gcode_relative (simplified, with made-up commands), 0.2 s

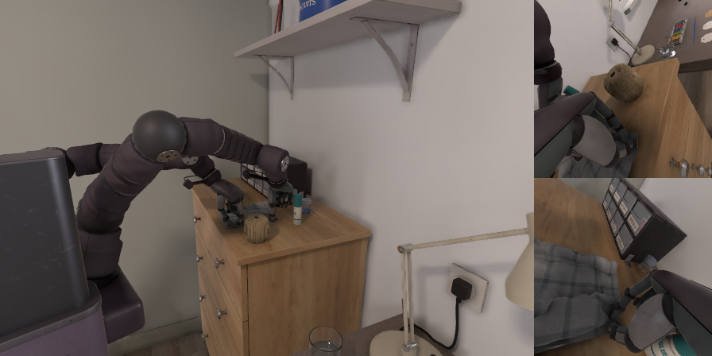R -70 -696 15, 3 2 -100, 57 -82 0, 0, tips 19 30 140, 22 43 140, 7 38 66, -9 37 57, -23 35 52. L -24 -546 15, 7 -10 -99, 82 57 0, 0, tips 15 -41 139, 14 -55 141, 7 -36 67, -9 -35 59, -22 -35 53. Camera -785 -61 410, 74 -62 -26, -64 -77 0

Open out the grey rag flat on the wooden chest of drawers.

T1 G91 G1 X0.0 Y0.0 Z0.0 A0.0 B0.0 C0.0 S0.1
T2 M100 (middle) -1.0 -1.2 -1.3
T2 M100 (ring) 0.0 -1.8 -1.4
